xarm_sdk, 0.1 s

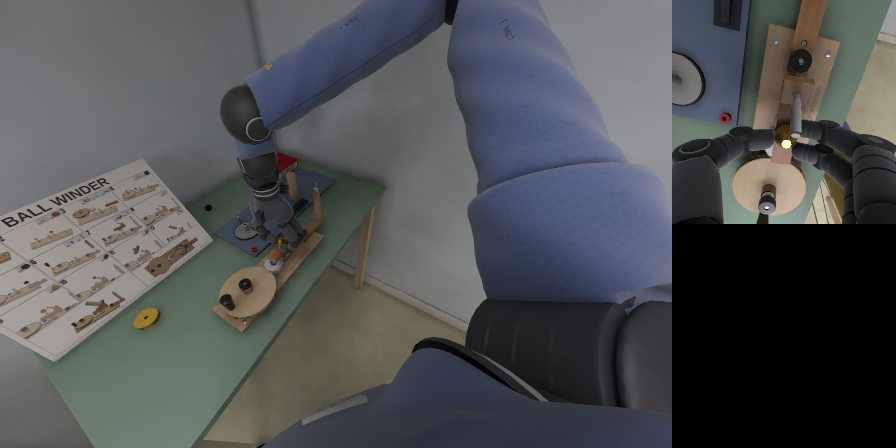R 574 -87 83, -1 0 -100, -75 -66 1, 21, tips 0 -22 158, 15 21 160, -15 20 160. Base. Camera 129 -41 576, 63 -32 -70, -45 -89 0
arm.set_servo_cartesian([573.8, -87.2, 82.8, 179.7, 0.5, -48.7])
arm.set_gripper_position(116)
arm.move_thumb(0.0, -22.4, 158.1)
arm.move_index(15.2, 21.3, 160.2)
arm.move_middle(-15.2, 20.4, 160.1)
base.move(0.0, 0.0, 0.0)

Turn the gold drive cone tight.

arm.set_servo_cartesian([572.4, -86.6, 83.2, 180.2, 0.7, -24.4])
arm.move_thumb(0.0, -21.6, 158.1)
arm.move_index(15.2, 20.7, 160.0)
arm.move_middle(-15.2, 20.3, 160.0)
